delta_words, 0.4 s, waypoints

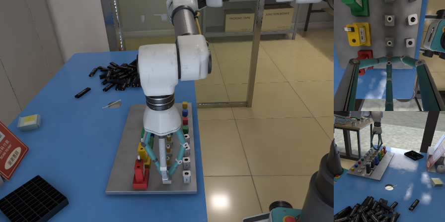R -32 497 491, 0 100 0, 85 0 -53, 8, tips 0 -11 199, 8 5 199, -9 5 199. Base. Camera 538, -3 54 84, 100 6 0

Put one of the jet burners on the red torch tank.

R left 13 up 30 near 2 close 8t500505498i491495496m509495497 B500500500
